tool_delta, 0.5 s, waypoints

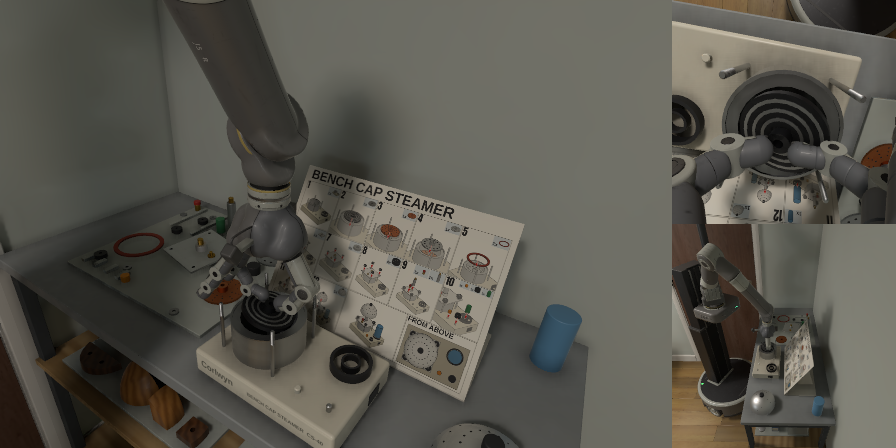R -78 414 523, 0 100 0, -90 0 44, 12, tips 0 -22 159, 30 108 171, 0 13 156, -30 108 171. Base. Camera 1342, 3 45 89, 100 -7 0

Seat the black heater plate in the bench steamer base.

R499500517500500500488t500520485i500500500m500479489r500500500 B500500500
